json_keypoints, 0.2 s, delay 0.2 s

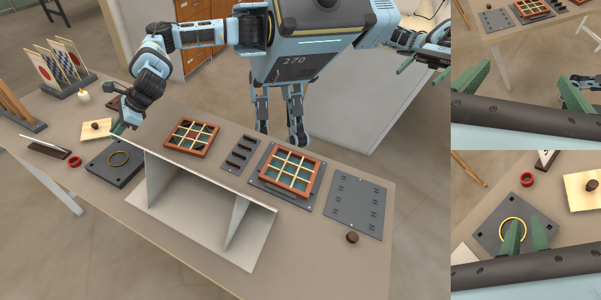R 394 -759 105, 13 -69 -71, -98 -20 1, 18. L 369 297 199, 36 -78 -52, -93 -32 -17, 110. Base. Camera 970 -506 623, -65 12 -75, 17 98 1
{"right": {"points": [378.2, -676.1, 190.4, 412.6, -755.5, 105.1, 375.3, -763.1, 105.6]}, "left": {"points": [326.6, 390.1, 260.8, 308.6, 276.2, 187.9, 430.0, 317.2, 209.6]}, "base": [0.0, 0.0, 0.000]}

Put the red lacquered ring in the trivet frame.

{"right": {"points": [393.0, -759.8, 175.4, 421.1, -842.1, 90.6, 383.2, -846.7, 91.1]}, "left": {"points": [326.8, 390.1, 260.8, 308.7, 276.2, 187.8, 430.2, 317.2, 209.5]}, "base": [-0.2, 0.0, 0.000]}
